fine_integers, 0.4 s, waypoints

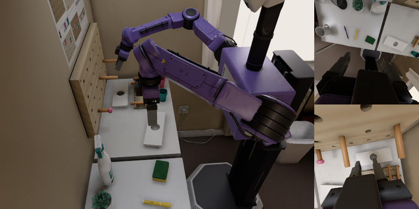R 630 -414 990, 43 -1 -90, 0 -100 0, 37. L 457 184 1188, 0 0 -100, 0 -100 0, 94. Base. Camera 467 749 1723, -4 -74 -67, -100 7 -2
62976,-41428,99050,30591,-48,6951,3655,45740,18444,118777,31412,13,5,9400,0,0,0

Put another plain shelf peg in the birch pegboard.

54694,-50137,88043,30617,-51,6861,3656,45784,18467,118751,31414,20,13,9400,1,1,2
